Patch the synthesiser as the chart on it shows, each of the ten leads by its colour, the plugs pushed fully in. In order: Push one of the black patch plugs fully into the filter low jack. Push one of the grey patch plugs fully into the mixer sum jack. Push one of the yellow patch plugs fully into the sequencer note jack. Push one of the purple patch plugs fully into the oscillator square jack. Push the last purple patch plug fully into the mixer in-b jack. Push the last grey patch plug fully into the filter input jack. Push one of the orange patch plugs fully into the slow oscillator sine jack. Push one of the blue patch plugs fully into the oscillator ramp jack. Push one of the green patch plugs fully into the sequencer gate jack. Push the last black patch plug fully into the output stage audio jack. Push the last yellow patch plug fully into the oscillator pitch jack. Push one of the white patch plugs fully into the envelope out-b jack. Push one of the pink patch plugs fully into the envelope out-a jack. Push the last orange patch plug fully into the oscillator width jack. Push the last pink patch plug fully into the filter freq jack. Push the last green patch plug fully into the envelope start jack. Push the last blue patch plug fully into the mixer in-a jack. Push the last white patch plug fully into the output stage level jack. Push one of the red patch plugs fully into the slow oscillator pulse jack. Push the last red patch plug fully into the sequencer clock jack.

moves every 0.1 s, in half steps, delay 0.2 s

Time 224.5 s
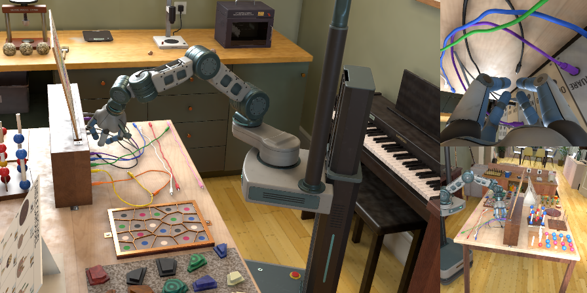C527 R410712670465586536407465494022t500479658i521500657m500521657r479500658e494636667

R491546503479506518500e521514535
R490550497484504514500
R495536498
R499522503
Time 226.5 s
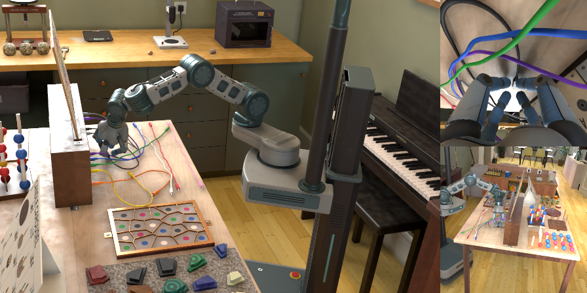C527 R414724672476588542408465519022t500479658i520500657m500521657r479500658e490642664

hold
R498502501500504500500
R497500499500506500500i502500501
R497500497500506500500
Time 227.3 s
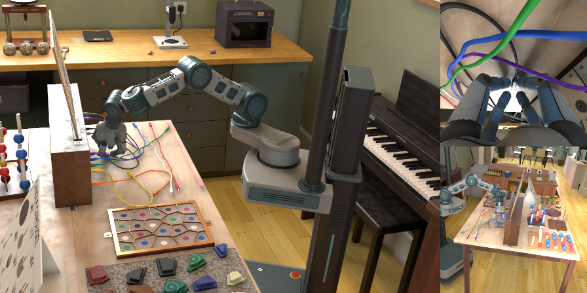C527 R414724671478587543409466523022t500479658i522500658m500521657r479500658e488643662

R500500500
hold
hold
hold
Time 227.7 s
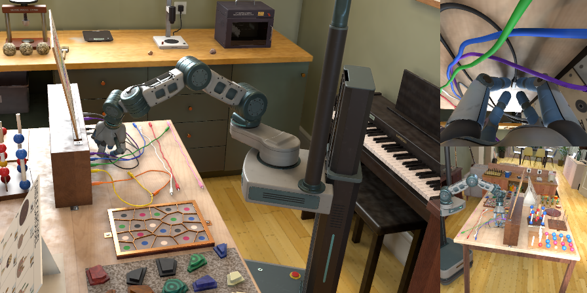C527 R413724671478587543409466524022t500479658i521500657m500521657r479500658e487644662

hold
hold
Rt500505500i496500500m500495500r506500500
R498500501500502500500
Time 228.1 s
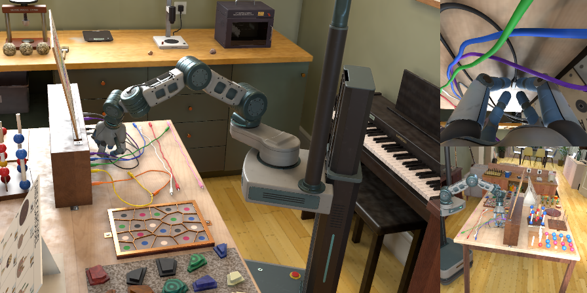C527 R413724671478587543409466524022t500479658i521500657m500521657r479500658e487644662

R499500503500504500500t500506500i496500501m500495500r506500500
R499500503500504500500t500506500i496500500m500495500r506500500
R501500502500504500500t500506500i495500500m500495500r506500500
R501500502500504500500t500506500i494500500m500495500r506500500
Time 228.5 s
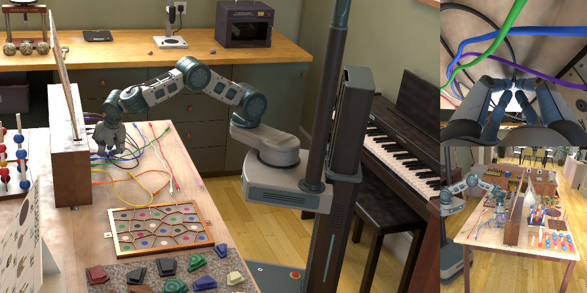C527 R413724672479587544409466525013t500484658i517500657m500516658r484500658e487644661

Rt500507499i494500499m500495500r506500499
Ri493500499m500494500r506500499
Rt500506498i492500498m500494499
Ri491500498
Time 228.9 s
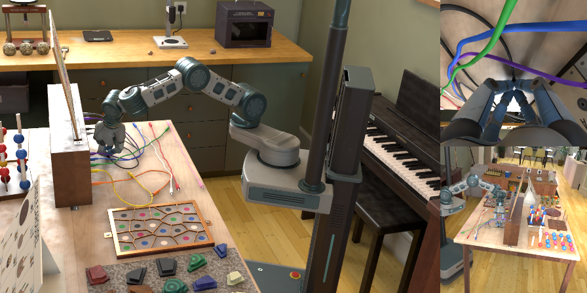C527 R413724672480587544410466527004t500488659i515500659m500512658r489500659e486644661

Rt500511494i487500493m500488493r513500493
Rt500517491i478500487m500479488r522500487
Rt500522487i471500481m500472482r529500481
hold
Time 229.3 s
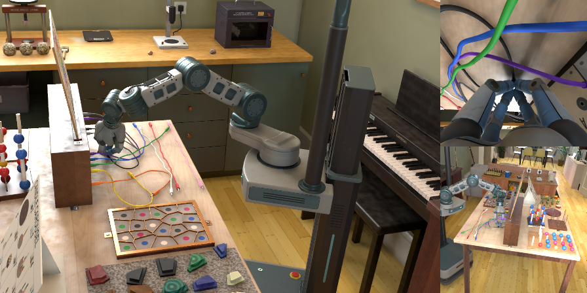C527 R413724672480587544410466527002t500489660i514500660m500510659r489500660e486644661

hold
hold
R500498500t500527483i465500474m500467475r536500473
R500496500t500528481i463500472m500465473r537500471
R500488500r538500471
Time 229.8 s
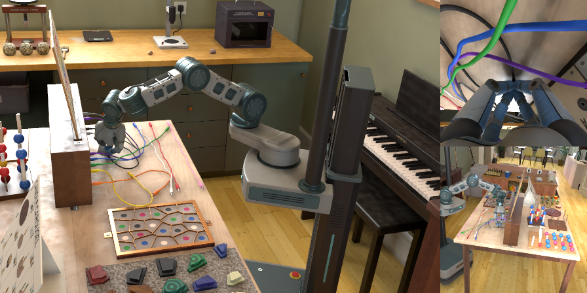C527 R413724672480587544410466527000t500490659i513500659m500508658r491500659e486644661

R500478500t500523486i469500479m500472480r531500478
R503462503500496500500t500518490i477500486m500479487r524500485
R507444508500490500500
R519422517500480500500m500478486
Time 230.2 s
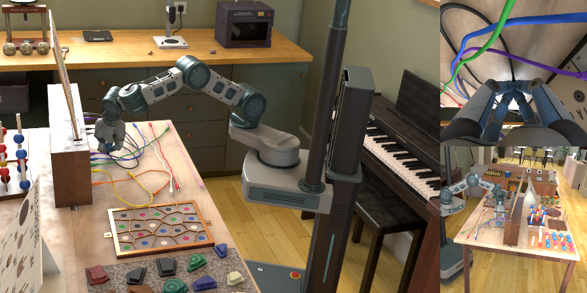C527 R413721672480588544410466527000t500490659i512500659m500508658r491500659e487643661

R528412524500472500500
R529416534500468500500t500520489i475500484m500477485r526500483
R527430541502464499500t500522487i471500481m500473482r529500480e567454557
R523446547502464499500t500524485i468500478m500470479r532500477e569468563
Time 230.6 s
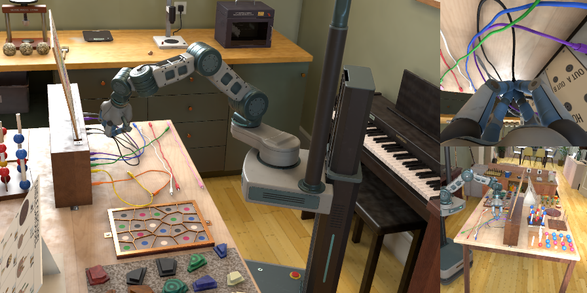C527 R417705676472587540407465512000t500490659i513500659m500508658r490500659e495633667

R522456552500464500500t500526483i465500475m500467476r535500474e565472564
R517464555499464498500t500528481i463500472m500465472r538500471e562468563
R516472558499462498500e555474561
R511476562500464500500
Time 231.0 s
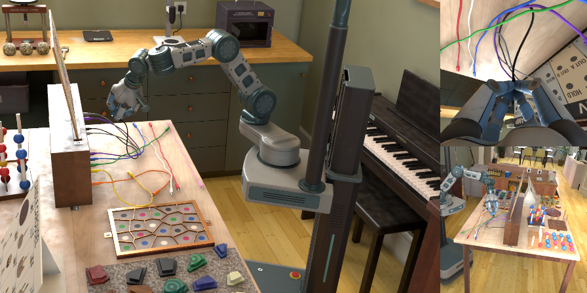C527 R422693686463587532407465486000t500490659i512500659m500508658r491500659e510624680

R512478564498464501500
R507484563497462499500
R501488563499464498500
R495488565500464500500
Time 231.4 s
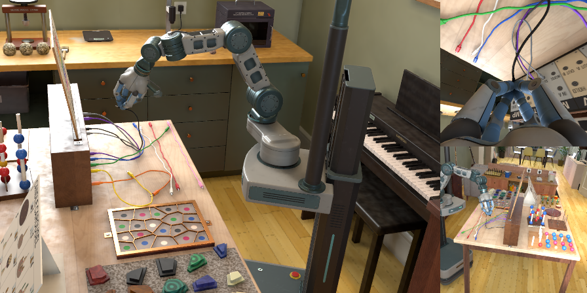C527 R424689699456587521414466462000t500490659i512500659m500508658r491500659e521620692

R489490565498464501500
R483496565498462501500
R474500566500462500500
R465504557500464500500
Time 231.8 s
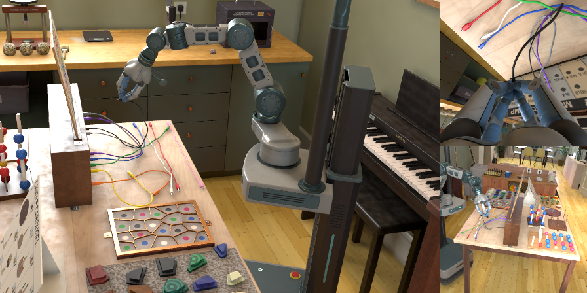C527 R423686712452588508427466440000t500490659i512500659m500508658r491500659e525619702

R456506543498464501500
R441510514498464501500
R426516490500466500500
R413526469501474502500
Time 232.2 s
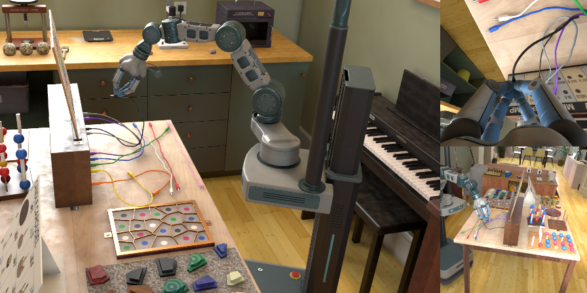C527 R415687722452588495446466423000t500490659i512500659m500508658r491500659e518624712

R411532463501482502500
R428530470
R447522480
R467510490
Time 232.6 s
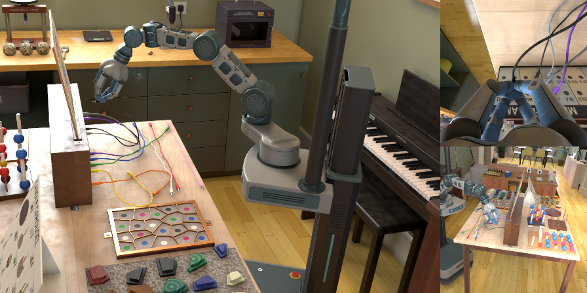C527 R397693716454588487461466414000t500490659i512500659m500508658r491500659e499635713

R479504495
hold
R497500499
hold
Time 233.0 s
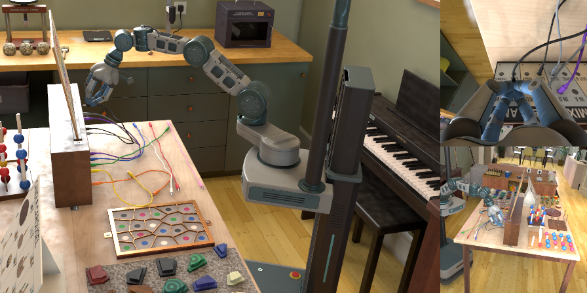C527 R390695714454588487461466415000t500490659i512500659m500508658r491500659e491640711

hold
hold
R497500499
R494498500500502500500
R491500499
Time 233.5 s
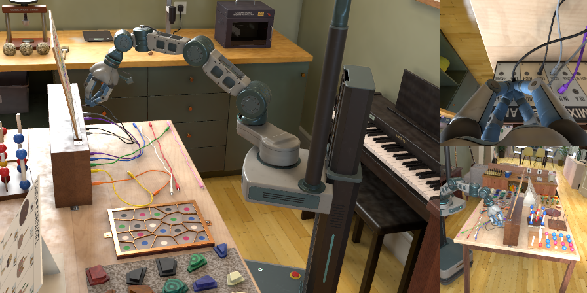C527 R390695714453587487461466415000t500490659i512500659m500508658r491500659e490640711

R490500497
R490500495
R492500496
R495498498
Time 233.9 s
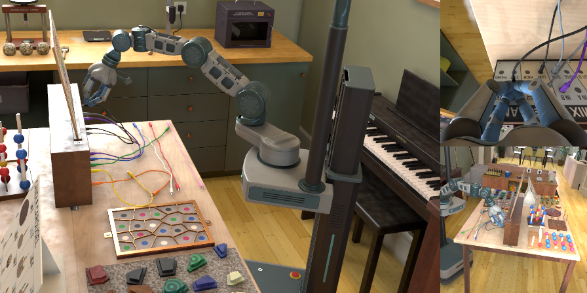C527 R389695713453588487460466415000t500490659i512500659m500508658r491500659e489641711

hold
hold
hold
R492502496
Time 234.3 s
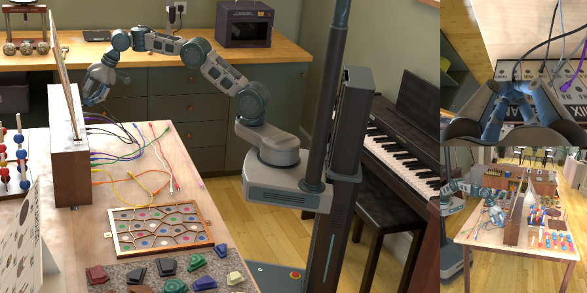C527 R388695714454588487459466415000t500490659i512500659m500508658r491500659e488641710

R490502495t500532477i457500464m500460465r543500463
Rt500533475i456500462m500459463r544500461
R491500493
R491500493499500503500m500459463r545500460
hold
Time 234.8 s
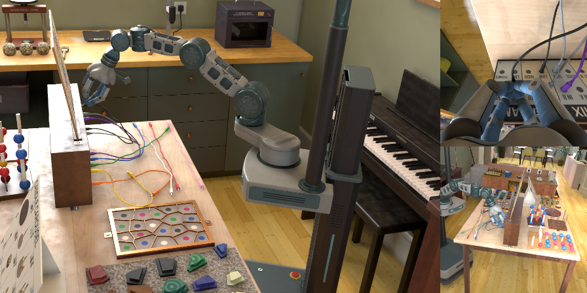C527 R388695714454588487459466415000t500490659i512500659m500507658r491500659e487642710

hold
hold
R501500496e506504504
R508500497
R508500499500502500500
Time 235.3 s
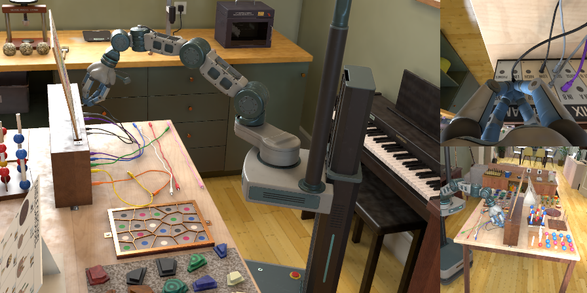C527 R388695714454588487459466415000t500490659i512500659m500507657r491500659e487642711

R505498502500506500500
R502500499501516497500t500529480i461500469m500464471r539500468
R501500504501522496500t500524485i468500478m500471479r532500477
R498498501501516497500t500520488i473500483m500476484r527500482
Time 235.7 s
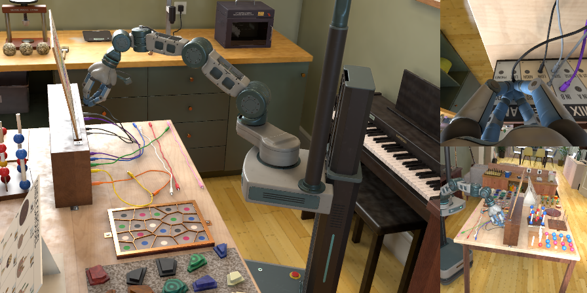C527 R389695714453588489457466417000t500490659i512500659m500507657r491500659e489641711

R496500499t500519489i475500485m500478486r525500484
R492500496
R490500497t500519489
R492500496
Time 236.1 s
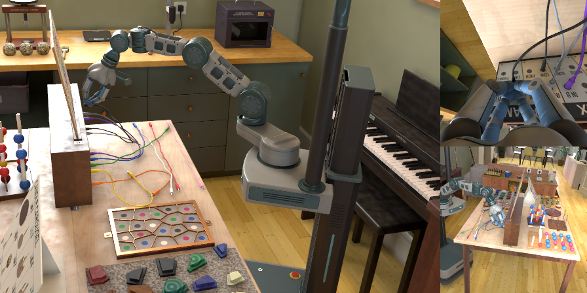C527 R389695714454588493448467421000t500490659i513500659m500508658r490500659e490640708

R492498494t500522486i470500480m500473481r531500479
Rt500525484i466500476m500469477r534500475
R492500496t500528482i463500472m500465473r538500471
Rt500530479i459500468m500462469r541500467
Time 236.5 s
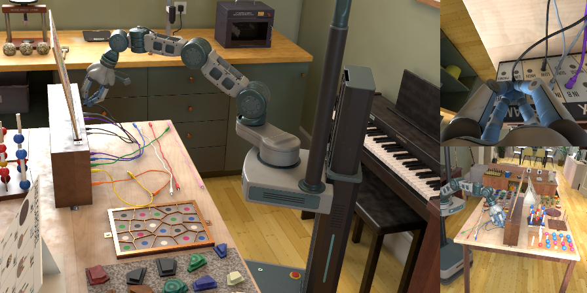C527 R388695714454589494448468421000t500490659i513500659m500508658r490500659e488641708

R492500496t500533476i456500463m500459464r544500462
Rt500533475i455500461m500459463r545500460
R497500497
R504500499
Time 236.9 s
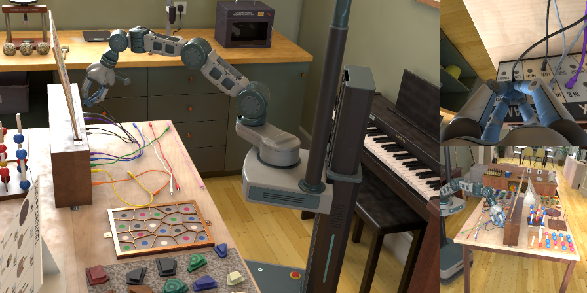C527 R388695714455589494448468421000t500490659i512500659m500507658r491500659e488641708

R506500500
R507500502499498503500
R505500502499494503500t500529480i460500469m500464471r540500468
R503500503499490504500t500524485i467500477m500471479r533500476
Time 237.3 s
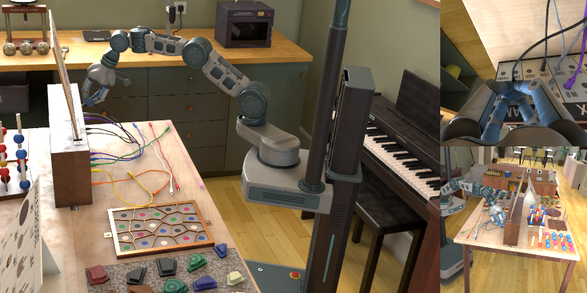C527 R389695713454588493449467421000t500490659i512500659m500507657r491500659e489640708

R502500499498490507500t500519489i475500484m500478486r525500484
R499500498499494504500i475500485m500479486
R495498498
R490500495
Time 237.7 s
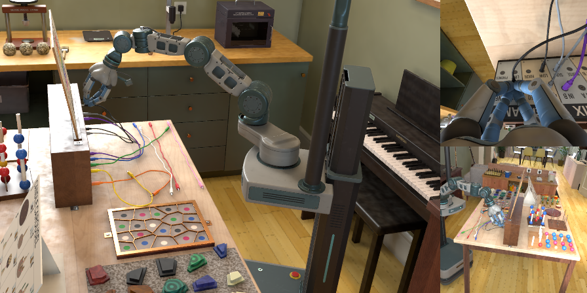C527 R389695714451587490455465418000t500490659i513500659m500508658r490500659e491640710

R490500497
R491498499t500520488i473500483m500476484r528500482
Rt500523486i469500479m500472480r532500478
Rt500526483i465500475m500468476r536500474
